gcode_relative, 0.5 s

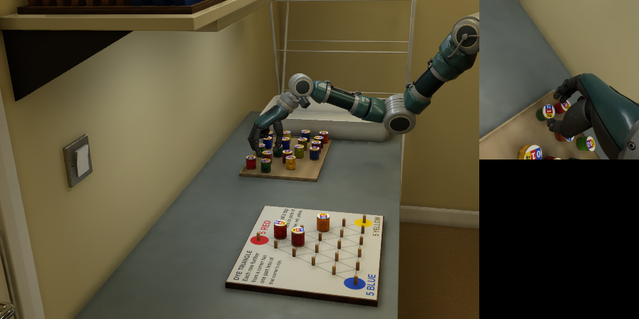R 387 -643 84, 4 -3 -100, 84 -53 5, 38, tips 15 20 124, 24 73 126, 6 73 126, -10 41 66, -21 39 60. Base. Camera 1589 511 708, -64 -68 -37, -72 69 -4

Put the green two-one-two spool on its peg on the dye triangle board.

G91 G1 X0.9 Y-1.5 Z-33.1 A0.0 B0.0 C0.0 S38.5
